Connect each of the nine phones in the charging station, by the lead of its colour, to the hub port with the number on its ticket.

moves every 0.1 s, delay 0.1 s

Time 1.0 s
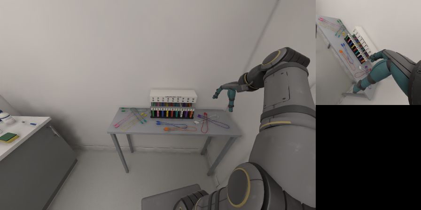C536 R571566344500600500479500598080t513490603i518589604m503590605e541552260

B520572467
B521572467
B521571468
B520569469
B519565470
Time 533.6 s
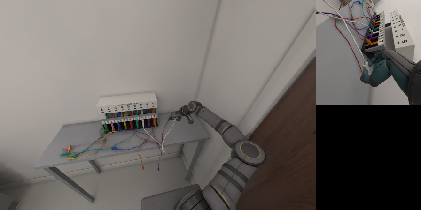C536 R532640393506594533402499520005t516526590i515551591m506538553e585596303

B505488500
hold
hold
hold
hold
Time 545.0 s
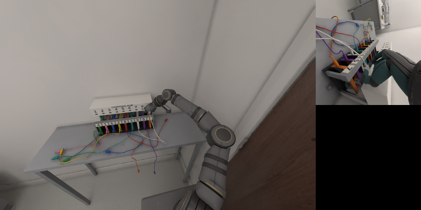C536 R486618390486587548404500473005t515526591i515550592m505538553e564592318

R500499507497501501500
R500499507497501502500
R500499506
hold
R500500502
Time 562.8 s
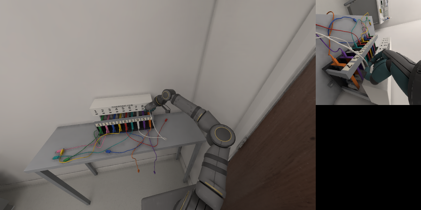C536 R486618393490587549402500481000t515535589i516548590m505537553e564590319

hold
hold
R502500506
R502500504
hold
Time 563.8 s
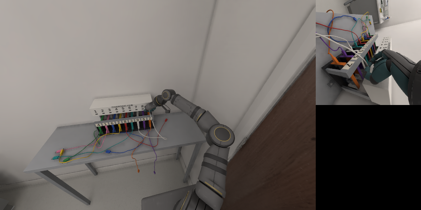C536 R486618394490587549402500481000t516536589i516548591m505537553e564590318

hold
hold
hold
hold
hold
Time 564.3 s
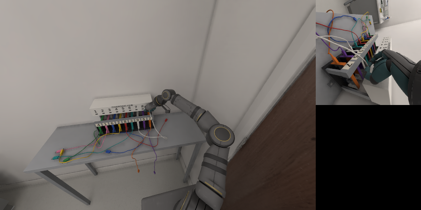C536 R486618394490587549402500481000t516536589i516548591m505537553e564590318

hold
hold
R501500503t500508495i501491495
R501499502t500499499i500498498m500499504
R501499501t499490502i499506500m500501506
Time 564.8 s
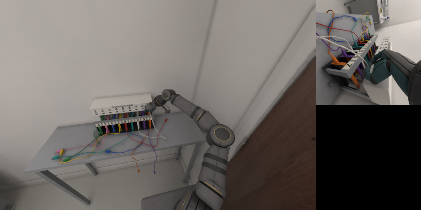C536 R486619393490587549402500481000t515535589i515548590m505537553e564590318

R501499500500500500500t499486502i499509501m500499508
R501499499t499486502i499510501m500498504
R501498499i498509502m500499504
R500494497t500497500i499506501
R502490494i500500501
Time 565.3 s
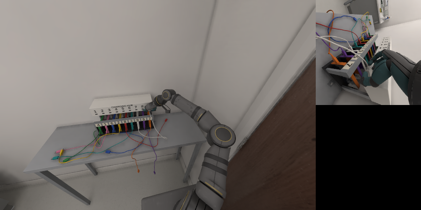C536 R487618393490587549402500481015t514520591i514560592m505536562e564590317

R506484492500502500500t500501500i500498500
R513482493500505500500e509493490
R526486498500511500500
R538495505500518500500
R546511512500523500500
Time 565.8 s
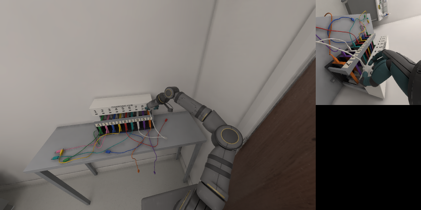C536 R495612391496587550400500492013t514521591i514558592m505536562e569586312

R547526517500525500500
R542542524501524500500
R536552530501522500500
R529558535501520500500
R524559536501517499500e492513517
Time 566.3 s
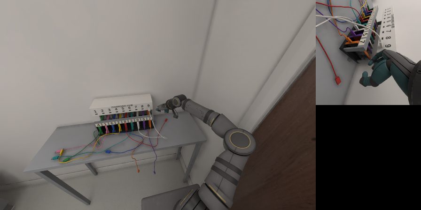C536 R513629402513586549404499528013t514521591i514558592m505536562e573585307

R518550531501513499500
R512538523500509499500
R506521514
hold
hold
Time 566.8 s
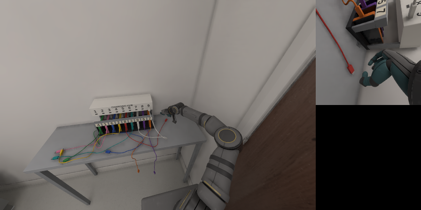C536 R518645411520586546408500540013t514521591i514558592m505536562e570590313

hold
hold
R500505501
R500511501501501500500
R501518502501502500500
R501522503
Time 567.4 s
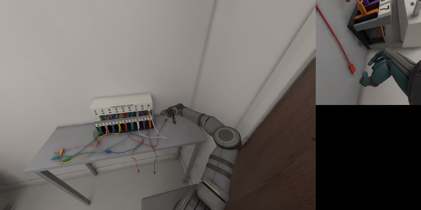C536 R518648412521586547409500541013t514521591i514558592m505536562e569590314

R501524503500502500500
R501524503500502500500
R500521502
R500518501
R500514500
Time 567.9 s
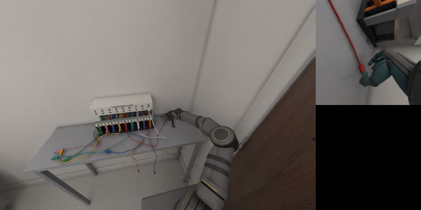C536 R519658413522586547410500543013t514521591i514558592m505536562e568592316

R501511500
R500508500
R500505500
R500503500
hold
Ri500499500
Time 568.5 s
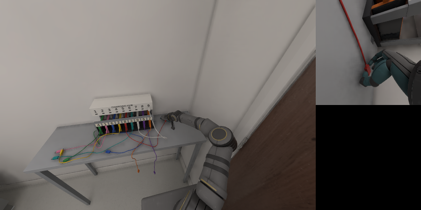C536 R519661413522585547410499543013t514521590i514558591m505536562e567593317

Rt500501499i500497499
Rt501505498i501494498m500500498
Rt501508497i502491497m500500497
Rt501510497i501490497
R500500500t501508498i501492498m500500497
R500496500500500500500t501508498i501493498m500500497
R500492500i501492497
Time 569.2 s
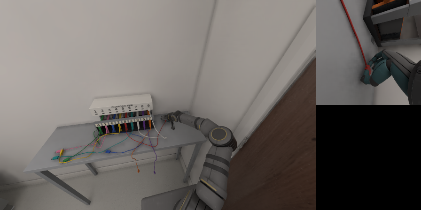C536 R519661413522586547410500543005t514527589i515552590m506536559e567593317

R500485499501500500500i501493497m500500497
R499481498t500503498i501495498
R498479497t500502499i501496499m500500497
R498481497
R499487497t500504499m500501498
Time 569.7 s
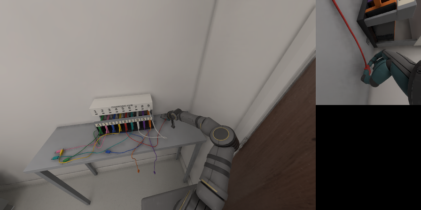C536 R518655412522585548410499543005t515527590i515551591m506536555e568589315

Ri500496499
hold
hold
R499494498500498500500t501505498i501494497
R498486495500496501500t501506498e509503496
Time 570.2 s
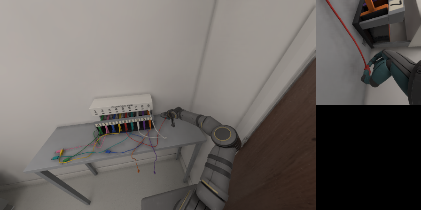C536 R518652411522585548410499543005t514527590i515551592m506537553e568588314

R496474489500493501500e514502491
R493465484499490501500i501494497
R489457478499487501500
R485454475499486501500t501507497i502493496
R481453471500485502500t501509497i502492496
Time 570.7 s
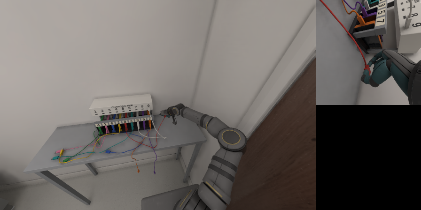C536 R515639405514586550405498531005t515527590i515551591m506537553e574588309

R478455469500485502500t501510496i502490495
R474457469499485501500t501511495i501489494
R470460471499485501500t501512494i501488493
R465464474499484501500t501514493i502487492e495500505
R460468478500484501500
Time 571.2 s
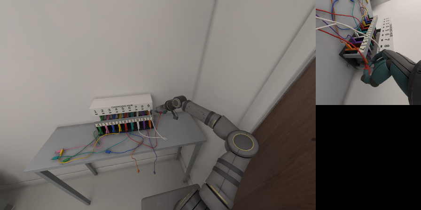C536 R503620392502586551400497508005t515527590i515551591m506537553e575585306

R455476481500484501500t501512494i502488493
R451483484500486501500t501507497i496492496m500501499
R451495488499488501500t502505498i495494497
R455504494499491501500t503506498
R466512502500493501500
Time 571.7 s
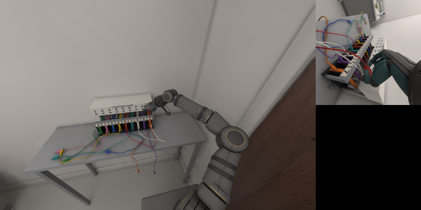C536 R483612384490586550401496487005t514527591i515551592m505538552e566585313

R479515508
R491514511
R498510511
R501506507500500500500
hold
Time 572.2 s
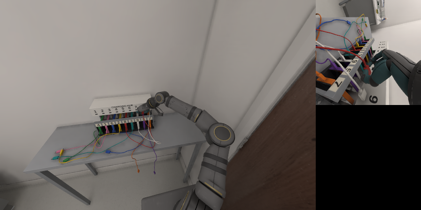C536 R475617387487586549402495482005t515527591i515551592m505538552e562588318

R501500501
hold
hold
hold
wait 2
R500499502498498499500t499506497
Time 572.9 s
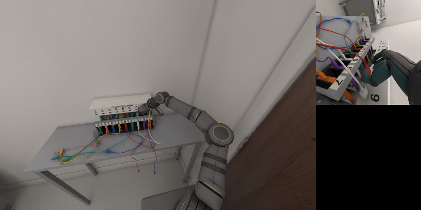C536 R475618388487586549402495482005t515527591i515551592m505538552e562589318

R500499504496497497500
R499499506494496496500
R499499506493495495500
R500499506493495495500
R500500506494495496500
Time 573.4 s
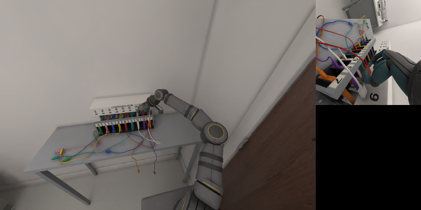C536 R475618390488590542403498477005t514527590i515551592m505538552e555590321

hold
R500500502498499499500
R500499500
hold
hold
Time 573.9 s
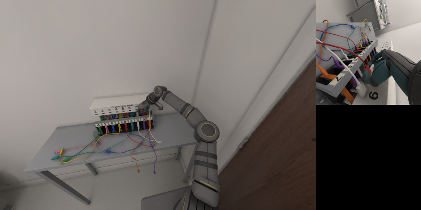C536 R475618391490592538404500474005t514527590i515551592m505538552e552591323

hold
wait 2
R500500500500504501500
R500500499501507503500t501505498i501495497
Rt501504498
R501500500t501504499m500499501
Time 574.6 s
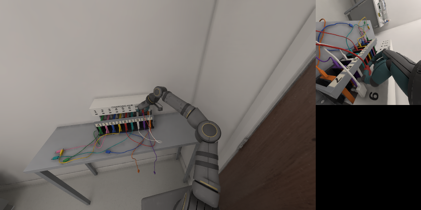C536 R475618391490592539402498480005t514527590i515551592m505538552e554590322

R500500502t501503499i501496498
R500500503m500499502
R500500503t500503499
R500500503500501500500m500500502
hold
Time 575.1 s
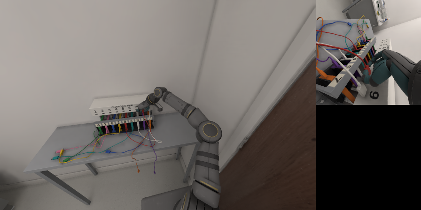C536 R475618391490591539402498480005t515526591i515551591m505537554e554590322

R500500502
Rt500504499
Rt500505498i501495497m500500499
hold
Rt500506498i501494497m500500498
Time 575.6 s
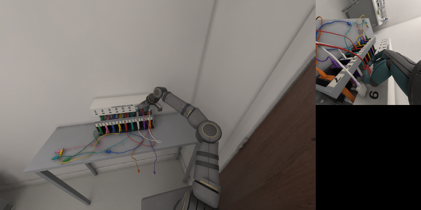C536 R475618392490591539402498481005t515526590i516551591m506537554e553590322

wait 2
Rt501512494i502489493m500500501
R500500502t502520489i503482488
R500500503t503524485i504479484
R499501505m500500499
R499501506
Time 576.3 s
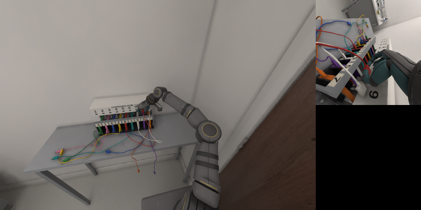C536 R475618392490591539402498481005t515527590i516551591m505537554e553590323

R500501508
R500501510
R499502511
R499502510
R500501508
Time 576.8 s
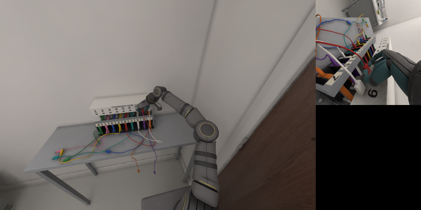C536 R474618394490592539402498480004t517527591i516551591m506537553e550591324

hold
hold
R501501504
R501501503
R501500502
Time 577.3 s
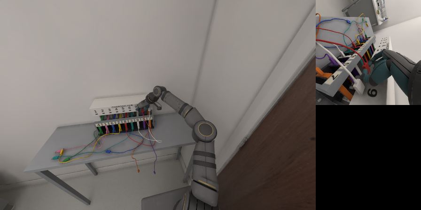C536 R474618395490591539402498480004t517527591i516551591m506537553e550591324

hold
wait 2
R502500502t501527480i505476481
R502500501t501527479i506476480
R502500502
R502500504
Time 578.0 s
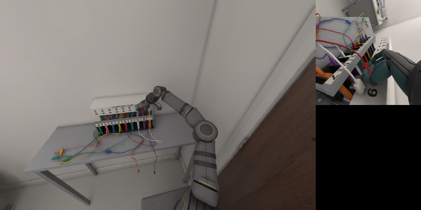C536 R474618394490591539402498480004t517527591i515551591m506537553e551591323

R501500506
R501501508
R501501510
R501501511
R501502510
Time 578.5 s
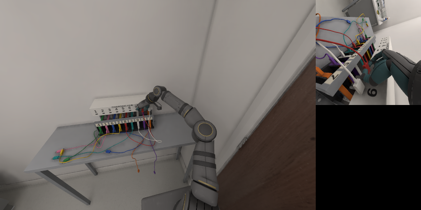C536 R474618396490591539402498480004t517528591i515551591m506537553e549591325

R501501508
hold
hold
R501501506
R501501505
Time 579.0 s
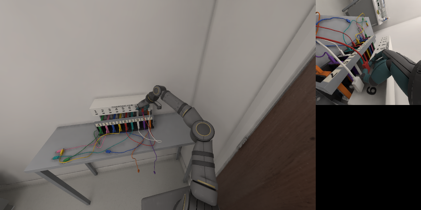C536 R474618397490592539402498480004t517528591i515551591m506537553e548592325

R501501504
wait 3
Rt501516491i503485492
R501500503t501500500i500499500
R501500502t500499500i500501500e501504502
R501499501t500498500i500502500e501503501
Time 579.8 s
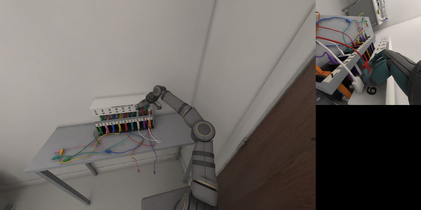C536 R474618396490591539402498480004t518527591i515551592m506537553e549591325

Rt499497500i500503500
R501498500t499496500i500503500
R501495498t497491501i499506500m500499503
R502490496t496491501i499503500m500500505
R504484491t495492500m500500505
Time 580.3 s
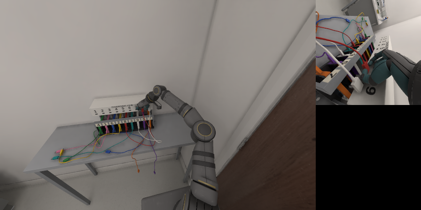C536 R474617396490591539402498481011t517523591i515557592m506537554e549591324

R505480485t498498499m500500505
R507478473t499501499m500500505
R509478461t501503500
R511480452
R512482448e534484472
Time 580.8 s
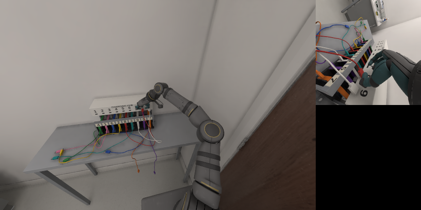C536 R477608385490591540402498481014t514520591i514557592m506537562e558584317

R510486455
R508490466
R504494482499499500500
hold
R500499499
